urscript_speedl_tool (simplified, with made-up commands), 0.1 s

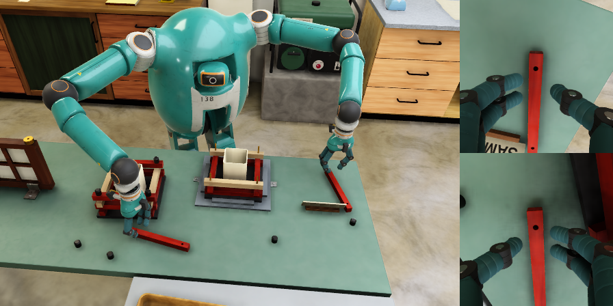R -264 902 701, 1 100 0, 31 0 95, 30, tips 0 -24 145, 12 23 147, -12 23 147. L 382 883 962, 0 100 1, 99 0 17, 30, tips 0 24 146, 12 -22 146, -12 -23 147. Base. Camera 945, 1 65 76, 100 -1 0

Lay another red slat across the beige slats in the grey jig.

right: speedl(in_tool([0.002, 0.003, 0.066, 0.00, 0.00, 0.00]), a=5)
right: rq_move(222)
right: set_thumb([0.000, 0.091, 0.000])
right: set_index([0.000, -0.090, 0.000])
right: set_middle([0.000, -0.090, 0.000])
left: speedl(in_tool([0.000, 0.000, 0.000, 0.00, 0.00, 0.00]), a=5)
left: rq_move(196)
left: set_thumb([0.000, 0.000, 0.000])
left: set_index([0.000, 0.000, 0.000])
left: set_middle([0.000, 0.000, 0.000])
set_base([0.000, 0.000, 0.00])
